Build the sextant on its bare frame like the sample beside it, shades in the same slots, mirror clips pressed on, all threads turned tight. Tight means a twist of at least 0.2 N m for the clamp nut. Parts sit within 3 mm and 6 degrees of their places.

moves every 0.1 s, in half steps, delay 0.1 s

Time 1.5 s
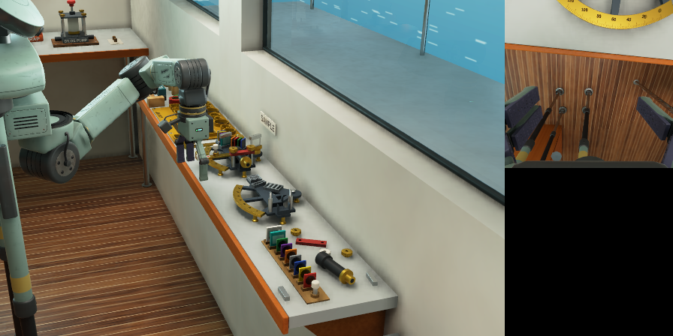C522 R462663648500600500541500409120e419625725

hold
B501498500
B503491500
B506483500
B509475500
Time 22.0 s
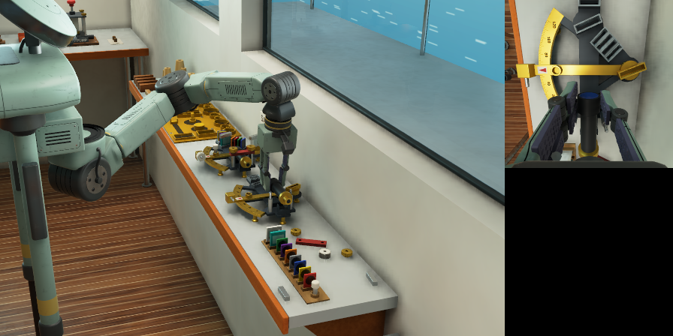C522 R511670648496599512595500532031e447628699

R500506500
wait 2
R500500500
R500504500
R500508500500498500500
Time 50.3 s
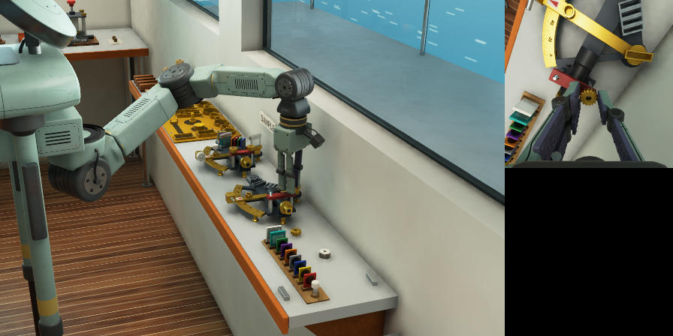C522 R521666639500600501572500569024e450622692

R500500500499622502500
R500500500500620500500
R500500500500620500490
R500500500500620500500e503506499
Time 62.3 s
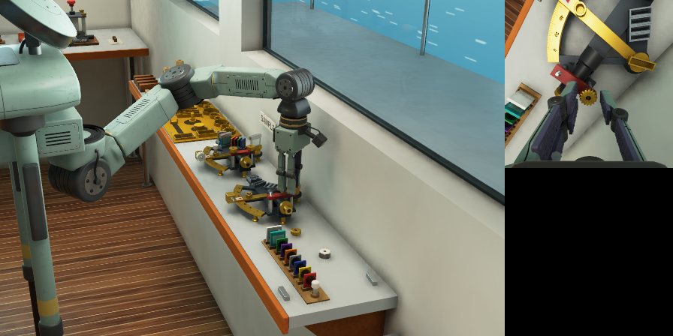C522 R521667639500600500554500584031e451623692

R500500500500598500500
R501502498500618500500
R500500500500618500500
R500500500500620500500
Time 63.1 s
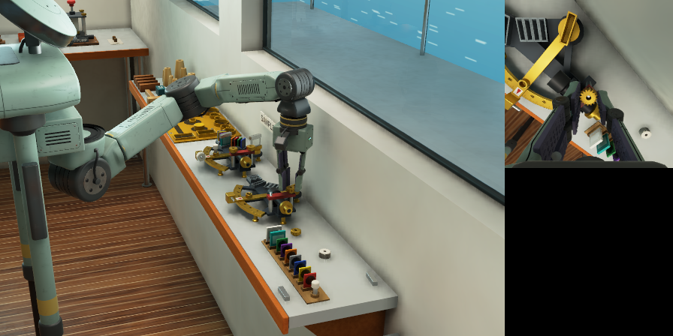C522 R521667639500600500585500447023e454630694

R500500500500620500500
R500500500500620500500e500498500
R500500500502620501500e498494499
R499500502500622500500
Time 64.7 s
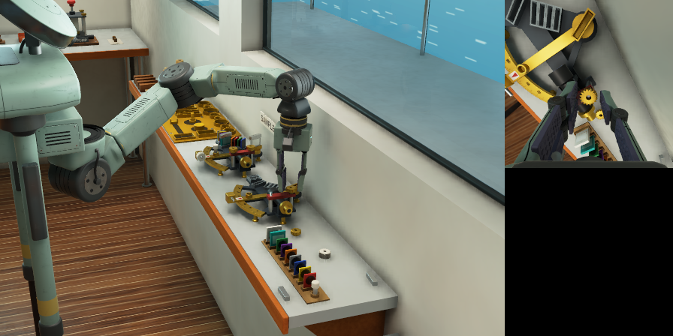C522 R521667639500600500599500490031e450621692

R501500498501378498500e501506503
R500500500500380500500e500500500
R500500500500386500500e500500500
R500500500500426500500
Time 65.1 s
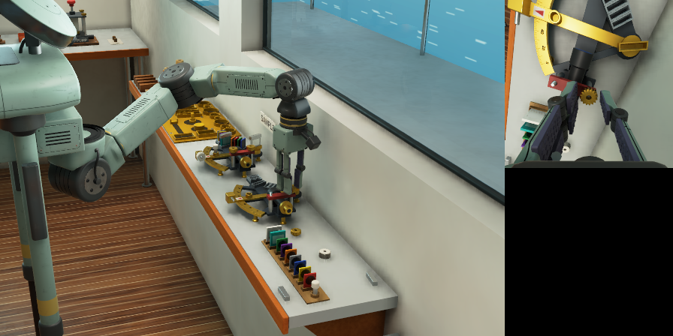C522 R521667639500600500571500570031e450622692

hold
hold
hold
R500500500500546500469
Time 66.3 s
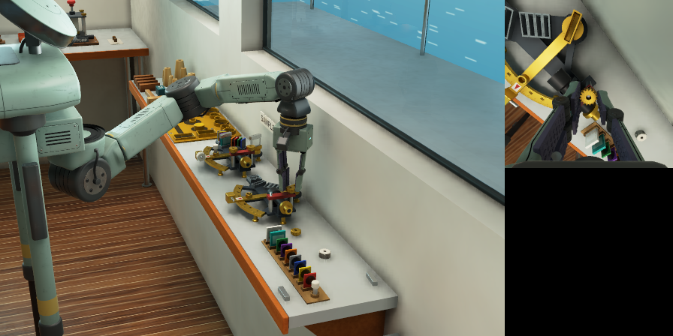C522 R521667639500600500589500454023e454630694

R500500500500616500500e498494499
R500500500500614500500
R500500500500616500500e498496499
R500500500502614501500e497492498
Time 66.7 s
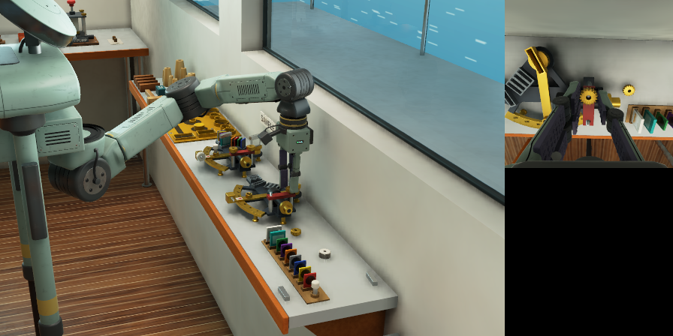C522 R521667639500600500525500403023e454631694

R500500500500598500510
R502500501500520500508
R502500501500438500500
R500498500502396501500
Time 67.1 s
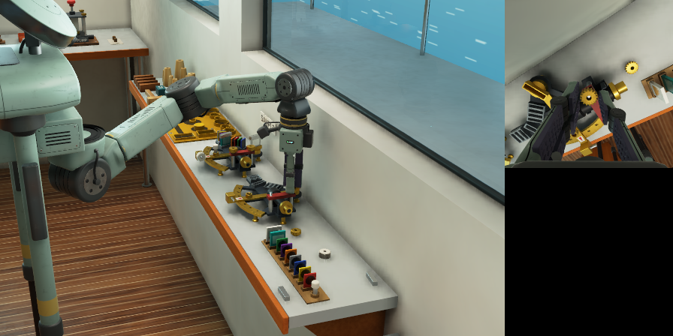C522 R521667639500600500487500401030e454631694

R497500501502386501500
R500500500501386498500
R500500500501386498500
R500500500500384500500
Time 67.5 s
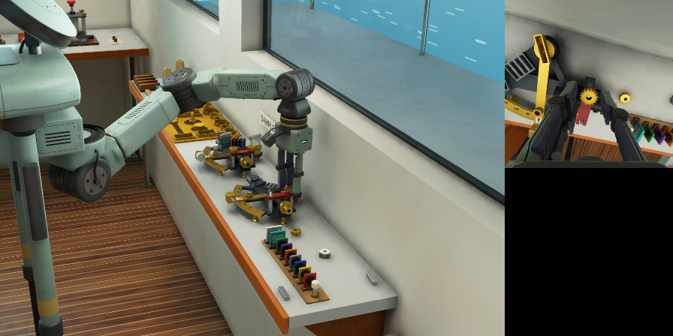C522 R521667639500600501564501423031e452625693

R500500500500384500500e494488498
R499500502501386498500e497496501
R500500500501388498500e501506503
R500500500501384498500
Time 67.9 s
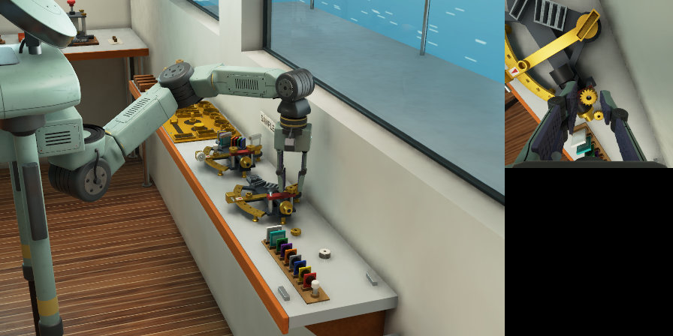C522 R521667639500600501600500495031e450621692

R500500500498384499500e502502501
R500498500500386500500e499500502
R500500500500394500500e505512503
R500500500501432498500
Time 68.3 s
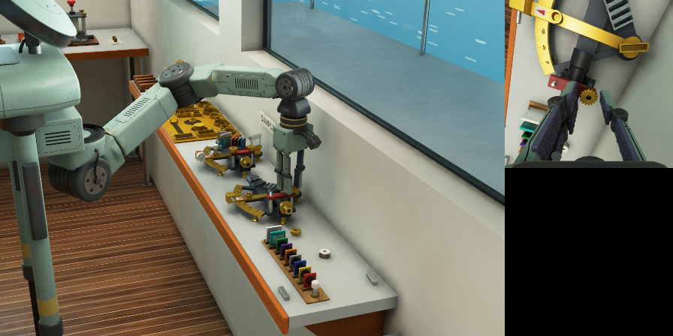C522 R521667639499600500571500570031e450621692

R500500500500472500500e503510502
R500500500
R501500498500500500500
R500500500
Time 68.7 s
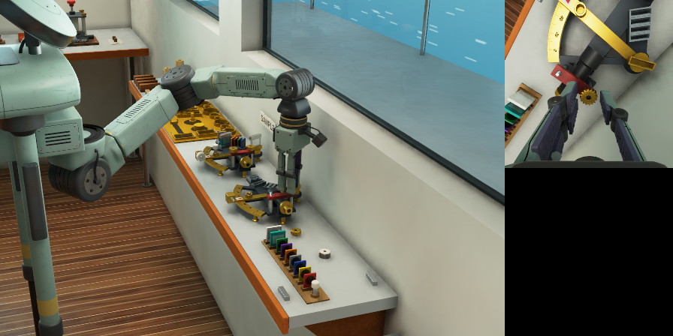C522 R521667639499600500554500584031e451623692

R500500500500508500469
R500500500500546500500
R500500500500588500500
R500500500500612500500
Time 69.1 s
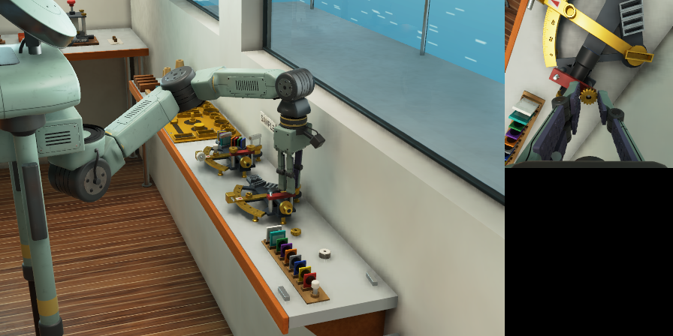C522 R521667639500600501572500570024e451624692

R500500500499614502500
R500500500499612502500
R500500500500616500500e503512502
R500500500500614500500e500498500
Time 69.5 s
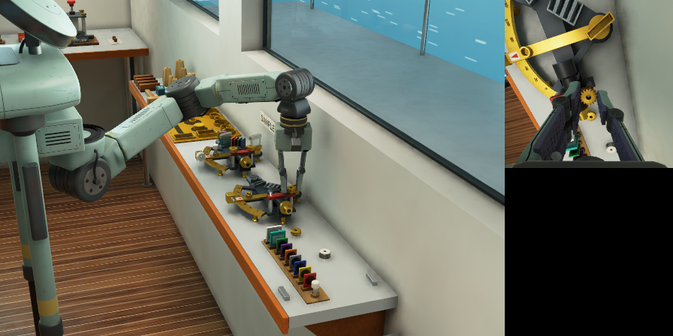C522 R521667639500600500600500495023e454630693

R500500500500616500500
R500500500500614500500e498496499
R500500500499616502500
R500500500501614503500e504504498
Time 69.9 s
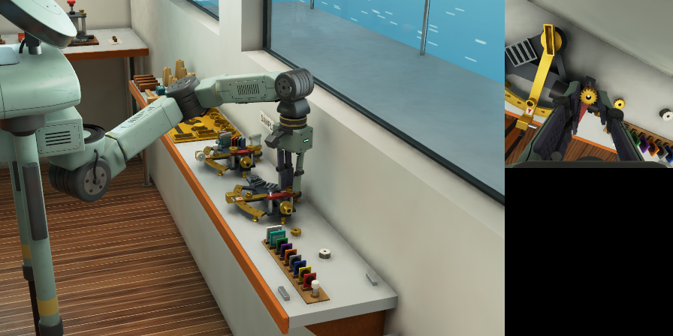C522 R521667639500600500563500422023e454631694

R500500500502614501500e498492499
R500500500500616500500
R500500500500602500510
R502500501500524500508
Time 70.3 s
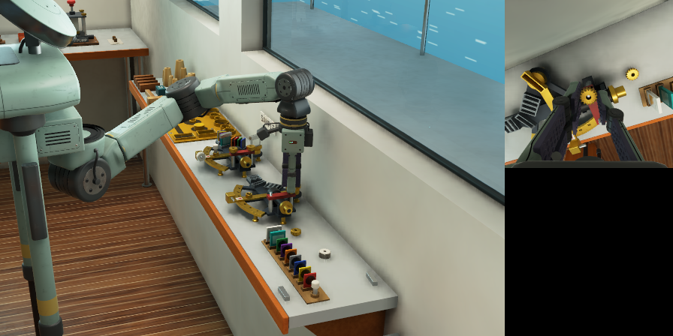C522 R521667639500600500486500401023e454631693

R500500500500438500500
R499500502500394500500e488468496
R500500500501386498500
R500500500500386500500
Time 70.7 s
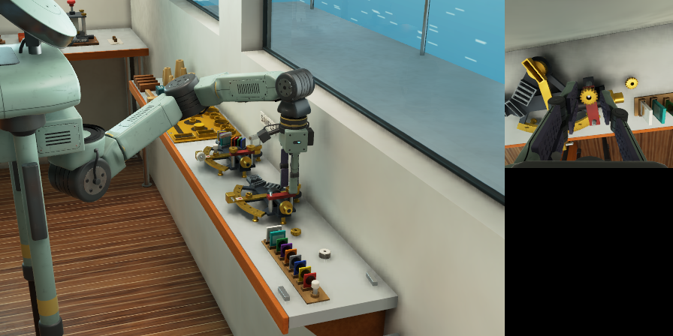C522 R521667639500600501528501404031e454629693

R500500500500386500500
R500498500501382498500
R499500502501386498500e490482498
R500500500498386499500e494492501
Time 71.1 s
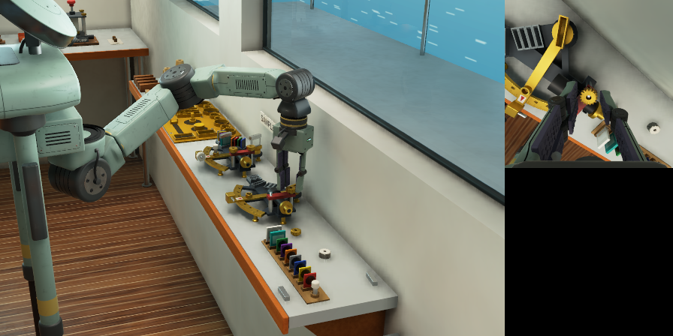C522 R521666639500600501590501456031e451622692

R500500500498386499500e501504503
R500498500500386500500e502502501
R500500500500384500500e498496499
R500500500500386500500e500500500
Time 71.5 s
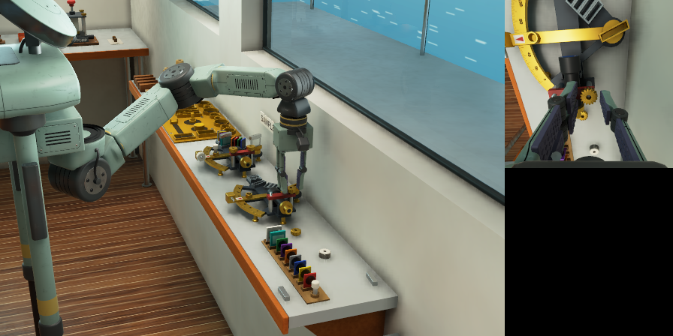C522 R521666639500600500593500536031e450622692

R500500500501392498500
R500500500501430498500
R500500500500474500500
hold
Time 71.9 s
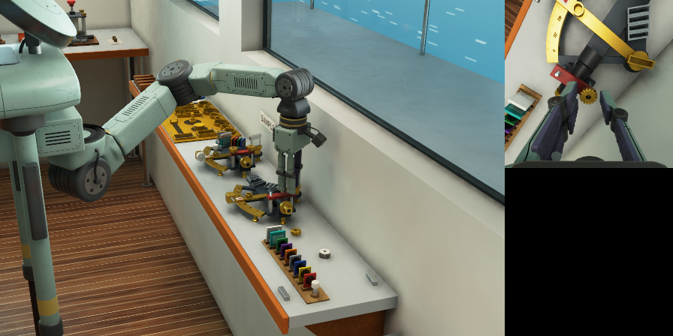C522 R521666639500600501555499584031e450620692

hold
R500500500500546500469
R500500500500592500500
R500500500500614500500
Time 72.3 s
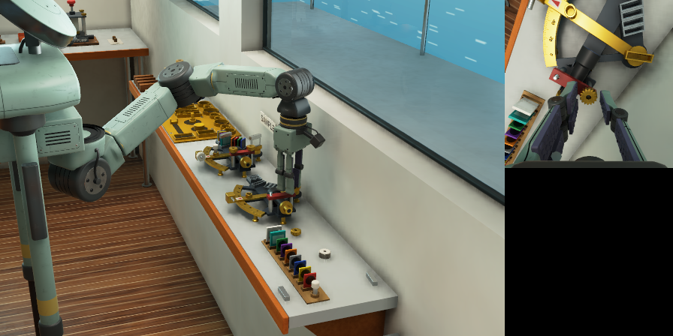C522 R521666639500600500571500570030e450621692

R500500500500616500500
R500500500500614500500
R500500500500614500500
R500500500500614500500
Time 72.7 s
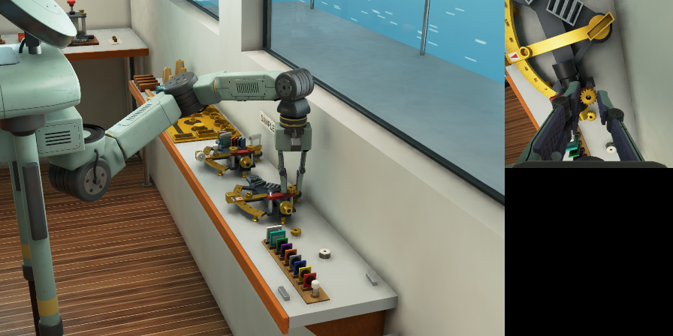C522 R521667639500600500600500494023e453628693

R500500500501616503500e504504498
R500500500501616503500
R500500500500614500500e498496499
R500500500500614500500e498494499
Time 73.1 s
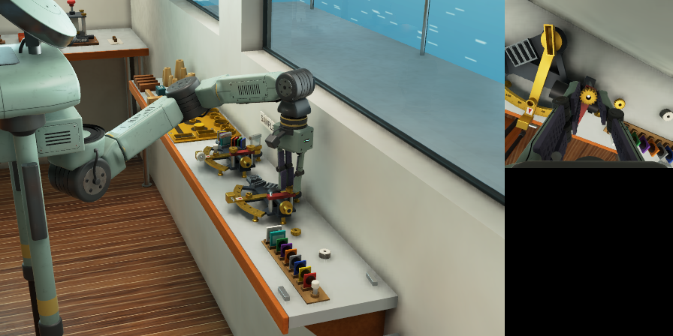C522 R521667639499600500563501423024e454631693

R500500500500612500500
R502500501500468500500e500502500
R500500500
hold
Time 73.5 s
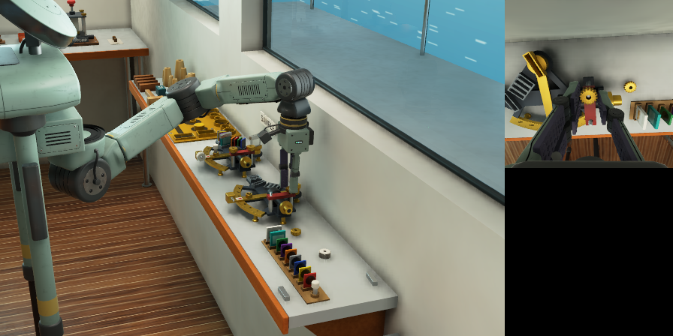C522 R521667639500600500539500408024e454631693

hold
hold
R500500500500544500500
R500500500500590500500e500498500
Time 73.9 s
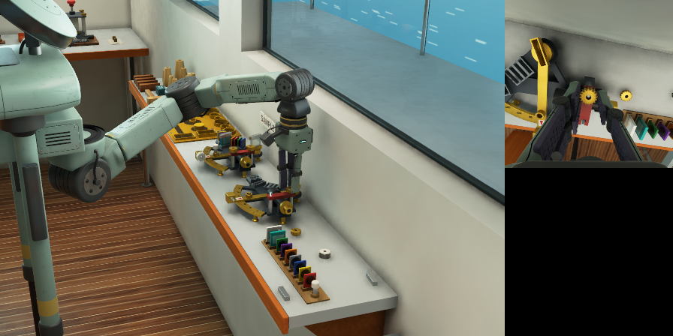C522 R521667639500600500547500412023e454631693

R500500500500612500500e500496500
R502500501500608500500
R500500500500568500500
R502500501500528500500
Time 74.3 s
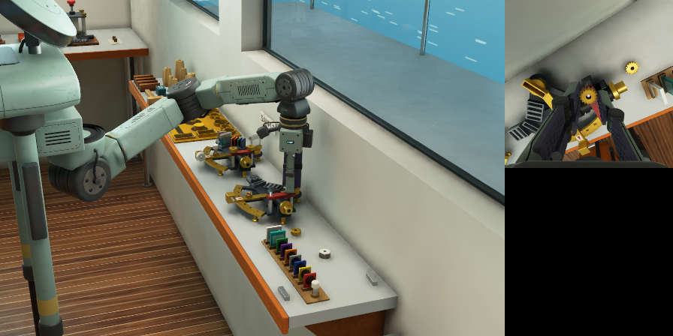C522 R521667639500600500476500403024e455632694

hold
R500500500
hold
R500500500500510500500
R500500500500520500500
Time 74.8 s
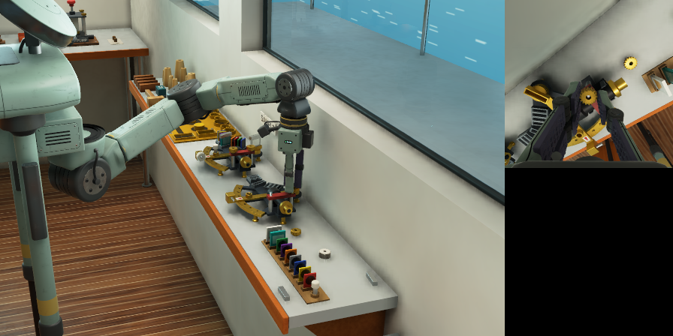C522 R521667639499600500470500404023e455633694

R500500500500524500500
R500500500500524500500
R500500500500518500500
R500500500500512500500
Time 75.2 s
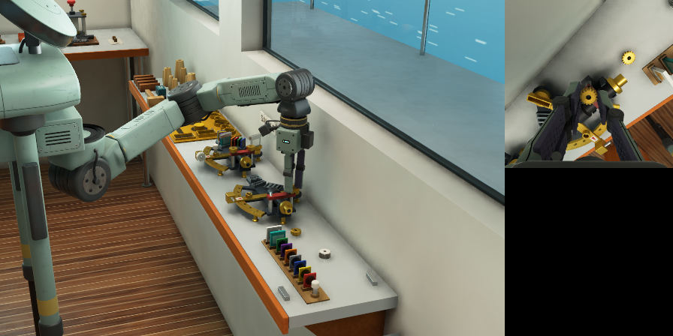C522 R521667639499600500457500410023e455634694

R500500500500510500500
R500500500500510500500
R500500500500510500500
R500500500500508500500
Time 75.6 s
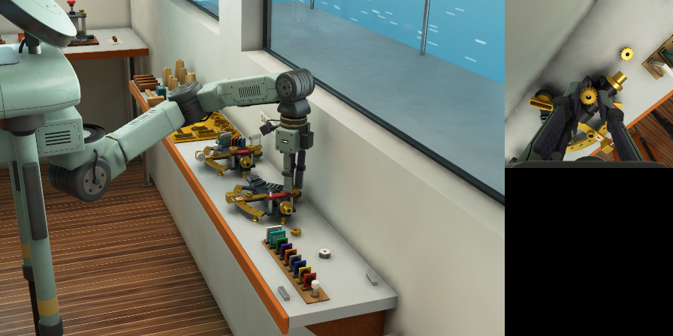C522 R521667639499600500450500413023e456634694

hold
hold
R500500500500502500510
R500500500500500500508
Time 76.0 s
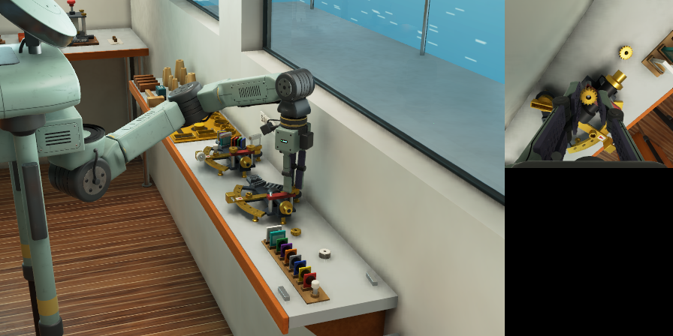C522 R521667639499600500447500415023e456634694

hold
hold
hold
R500504500
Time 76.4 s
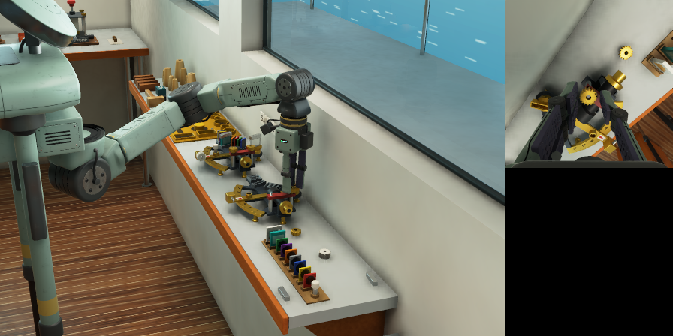C522 R521667639499600500447500415031e456634694

R500508500500494500500
R500506500500456500500
R500502500501414498500
R500500500501390498500
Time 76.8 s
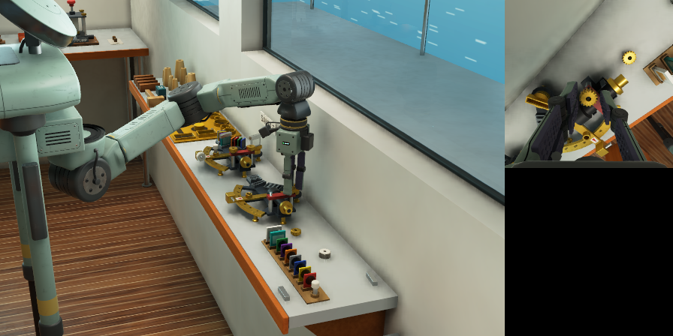C522 R521668639499600500466500406031e455634694

R500500500500396500500
R500500500500434500500
R500500500500472500500
hold
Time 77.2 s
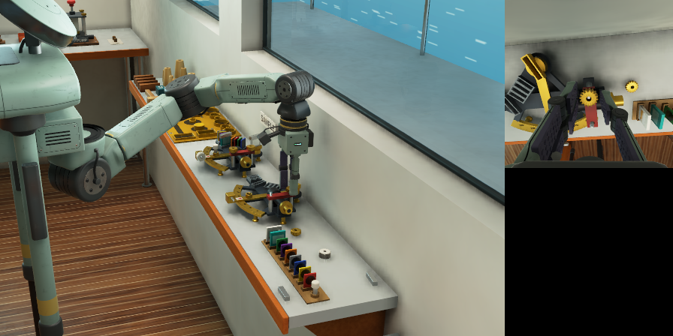C522 R521668639500600501525501403031e454630694

R500500500500500500469
hold
hold
hold
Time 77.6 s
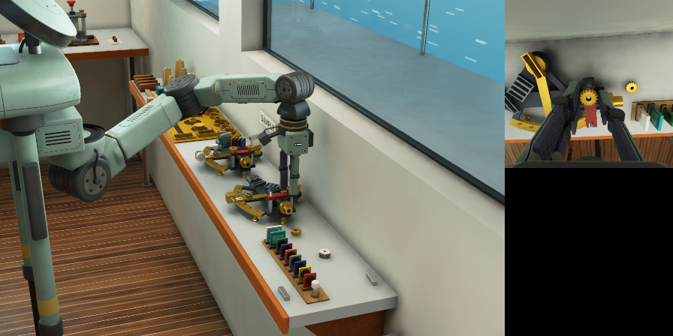C522 R521668639500600501526501403024e453629694

hold
hold
R500500500500508500500
R500500500500546500500
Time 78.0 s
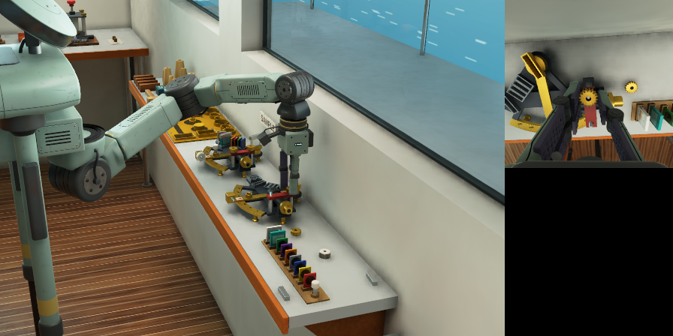C522 R521668639500600501526501403023e454629694

R500500500500588500500
R500500500499604502500
R500500500499594502500
R503500499500562500500
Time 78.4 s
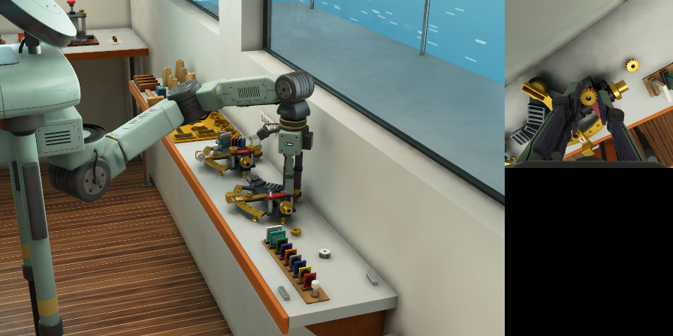C522 R521668639499600500468500405024e455633694

hold
hold
hold
R500500500498500499510
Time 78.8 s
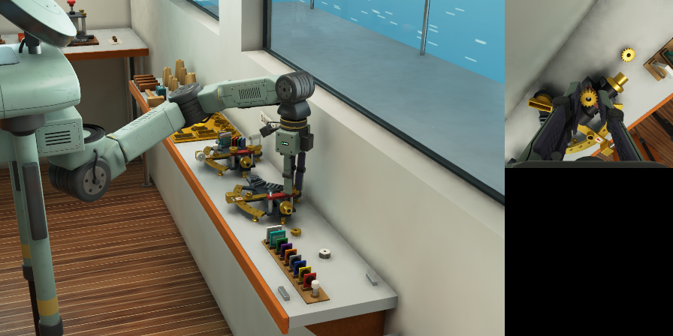C522 R521668639499600501451500413023e456635694

R500500500498500499508
hold
hold
R500492500
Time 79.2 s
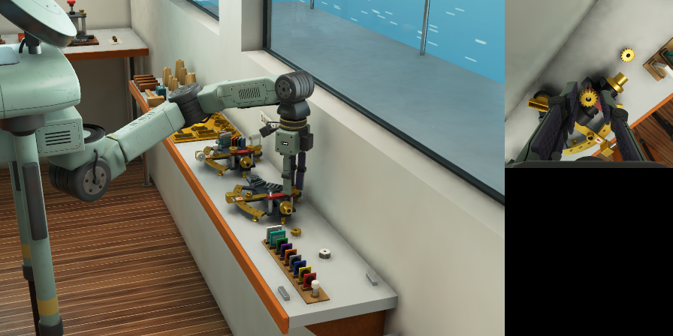C522 R521668639500600500451500413031e456635694

R500480500
R500470500
R500466500
R499474497502490501506
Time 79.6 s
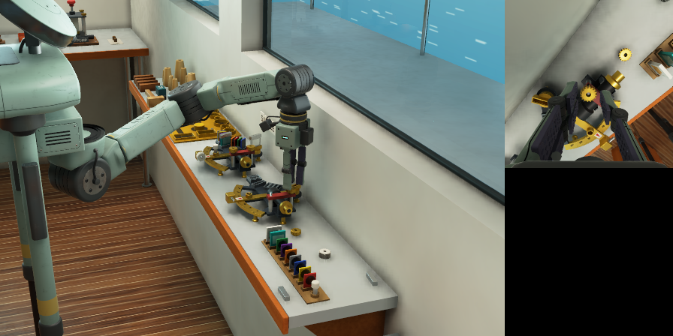C522 R521663639500600500451500413031e456633693

R500488493500476500500
R503498485500456500500
R503500478500434500500
R502500472500418500500e500470483
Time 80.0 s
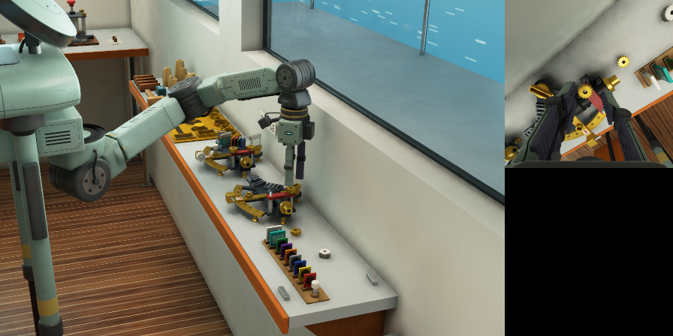C522 R522661636500600500473500404037e456630691

R503500468500406500500
R504500469500402500500
R504500469500400500500
R503500468500400500500
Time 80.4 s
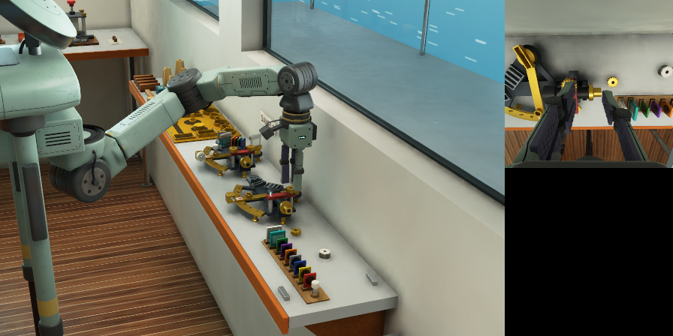C522 R522661630499600500540500408037e456624687

R503500468499402497500
R503500468499402497500e513492482
R504500469500402500500e513496482
R504500469499406502500e517504483
